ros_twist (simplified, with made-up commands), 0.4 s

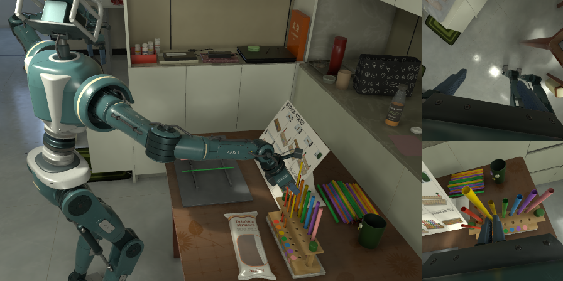R 431 -716 982, 55 -32 -77, -49 -87 1, 5. L 353 441 1096, 0 0 -100, 0 -100 0, 110. Base. Camera -463 -1267 1766, 58 63 -52, 75 -66 4

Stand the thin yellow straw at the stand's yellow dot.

right_twist: {linear: {x: -0.001, y: -0.001, z: -0.029}, angular: {x: 0.00, y: 0.00, z: 0.00}}
right_gripper: {position: 0.000}
left_twist: {linear: {x: 0.000, y: 0.000, z: 0.000}, angular: {x: 0.00, y: 0.00, z: 0.00}}
left_gripper: {position: 0.110}
cmd_vel: {linear: {x: 0.000, y: 0.000}, angular: {z: 0.000}}
